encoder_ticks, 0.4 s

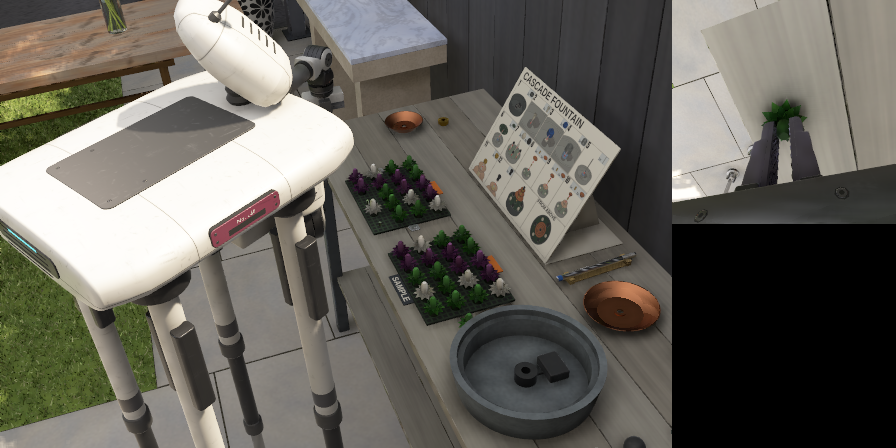R joints -68 93 89 53 88 92 139, 751 441 863, 0 0 -100, 82 -57 0, 12. Torso joints 575. Base. Camera -524 -981 1959, 53 60 -60, 69 -72 -10
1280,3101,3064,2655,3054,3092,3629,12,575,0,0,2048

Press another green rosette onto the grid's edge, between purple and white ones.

1279,3118,3056,2655,3045,3109,3628,0,575,0,0,2048
